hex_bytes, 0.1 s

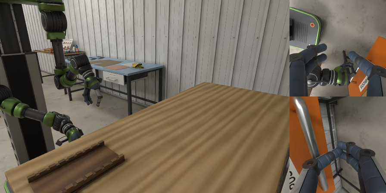R -297 566 723, 51 72 -47, -53 69 49, 0, tips 0 1 141, 12 7 147, -12 7 147. L -290 375 946, 0 100 0, 86 0 -51, 44, tips 0 31 145, 12 -30 147, -12 -30 146. Base. Camera 1279, 0 34 94, 100 1 0

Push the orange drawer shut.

80180D7F5800800800FFF8007E5806800817806800818805800800800800800800A64800800800800800800800800800800800800
